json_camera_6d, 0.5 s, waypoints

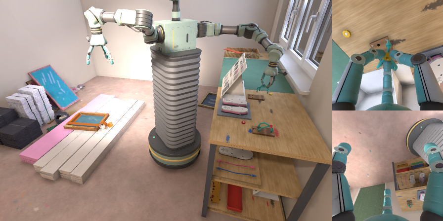R -385 -304 1140, 2 86 52, 89 -25 38, 142, tips 0 -82 147, 71 41 147, -71 41 147. L 750 -183 1401, 3 85 52, -18 51 -84, 13, tips 0 14 146, 13 -7 146, -13 -8 146. Base. Camera 709, -3 -86 -52
{"right": {"position": [-0.385, -0.304, 1.140], "rotation": [-0.453, -0.450, 0.770, 0.891, -0.252, 0.377], "gripper": 0.142, "thumb": [0.000, -0.082, 0.147], "index": [0.071, 0.041, 0.147], "middle": [-0.071, 0.041, 0.147]}, "left": {"position": [0.750, -0.183, 1.401], "rotation": [0.983, 0.072, -0.167, -0.180, 0.514, -0.839], "gripper": 0.013, "thumb": [0.000, 0.014, 0.146], "index": [0.013, -0.007, 0.146], "middle": [-0.013, -0.008, 0.146]}, "base": [0.000, 0.000, 0.000]}

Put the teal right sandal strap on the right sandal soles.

{"right": {"position": [-0.385, -0.303, 1.139], "rotation": [-0.453, -0.450, 0.769, 0.891, -0.252, 0.377], "gripper": 0.142, "thumb": [0.000, -0.082, 0.147], "index": [0.071, 0.041, 0.147], "middle": [-0.071, 0.041, 0.147]}, "left": {"position": [0.750, -0.183, 1.400], "rotation": [0.983, 0.071, -0.168, -0.180, 0.515, -0.838], "gripper": 0.000, "thumb": [0.000, 0.000, 0.138], "index": [-0.005, 0.006, 0.134], "middle": [0.004, 0.002, 0.135]}, "base": [0.068, -0.086, 0.113]}
